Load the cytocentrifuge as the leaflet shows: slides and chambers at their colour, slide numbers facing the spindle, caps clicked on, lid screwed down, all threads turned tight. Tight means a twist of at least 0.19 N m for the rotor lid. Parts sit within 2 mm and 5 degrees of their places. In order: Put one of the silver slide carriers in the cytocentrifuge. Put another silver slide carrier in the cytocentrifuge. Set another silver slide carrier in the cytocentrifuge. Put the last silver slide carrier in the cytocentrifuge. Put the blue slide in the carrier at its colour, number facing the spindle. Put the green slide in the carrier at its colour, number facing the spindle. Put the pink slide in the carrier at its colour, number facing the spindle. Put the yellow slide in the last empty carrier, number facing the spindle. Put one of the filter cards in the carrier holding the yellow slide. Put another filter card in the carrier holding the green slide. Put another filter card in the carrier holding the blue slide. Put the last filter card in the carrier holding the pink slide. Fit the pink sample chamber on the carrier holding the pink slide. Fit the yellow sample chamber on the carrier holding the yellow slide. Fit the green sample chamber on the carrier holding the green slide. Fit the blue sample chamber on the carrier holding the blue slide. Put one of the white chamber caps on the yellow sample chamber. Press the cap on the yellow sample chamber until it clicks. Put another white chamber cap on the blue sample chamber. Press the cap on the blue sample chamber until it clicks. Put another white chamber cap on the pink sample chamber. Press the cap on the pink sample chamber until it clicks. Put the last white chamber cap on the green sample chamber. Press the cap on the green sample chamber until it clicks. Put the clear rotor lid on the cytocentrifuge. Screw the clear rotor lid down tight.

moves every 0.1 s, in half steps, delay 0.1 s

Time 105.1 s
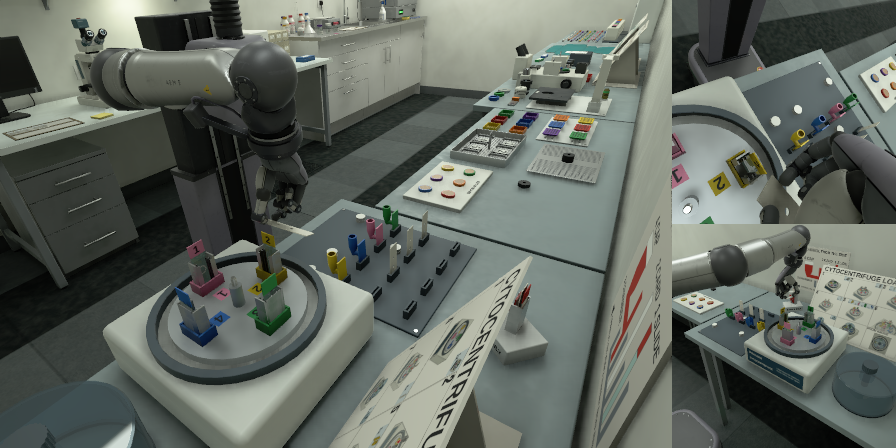C531 R475568364473589463528544585012t514519591i515552592m505537554r491535549e421525400

R496474512482458551500e552456521
R494478513483460553500e553454523
R494480513486462554500e556458526
R494482513486464556500e558462530
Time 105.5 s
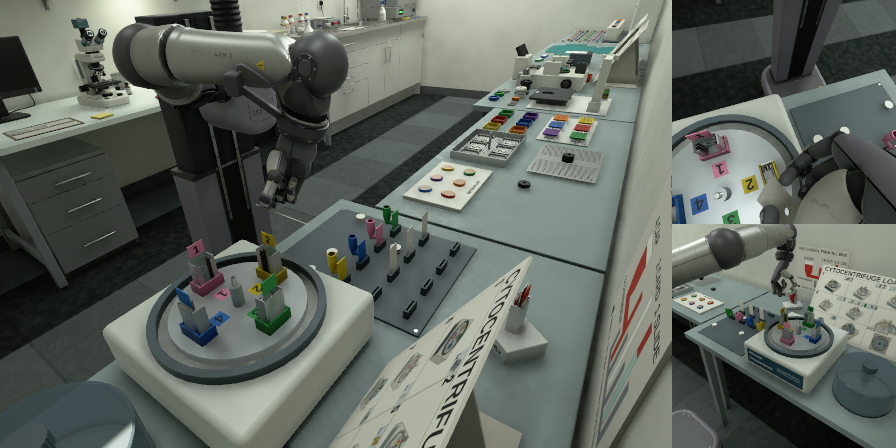C531 R474564366460573445490556582012t514519591i515552592m505537554r491535549e430518403

R493486511487466558500e561466533
R493488511490470559500e567470537
R493490511490472561500e570476540
R493494511491476563500e573486542
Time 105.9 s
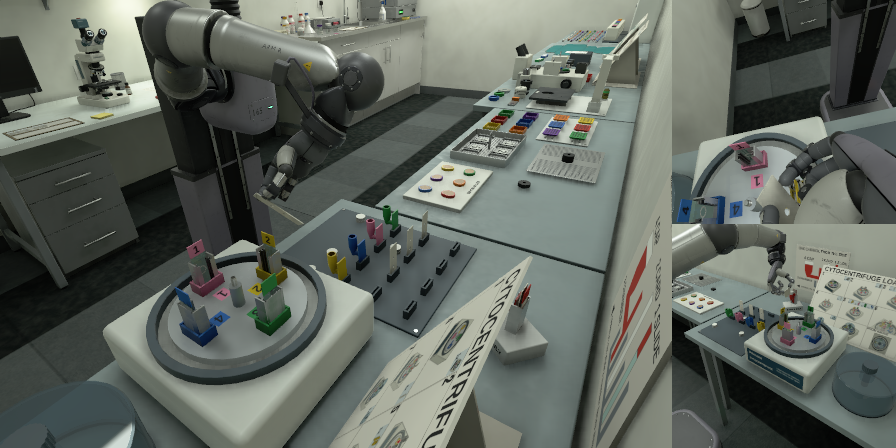C531 R472561367450553431455552573012t514519591i515552592m505537554r491535549e441512409

R493496511492478565500e573496544
R493498511494482564500e574504545
R493498511494486566500e575514547
R493498509494488566500e574524545
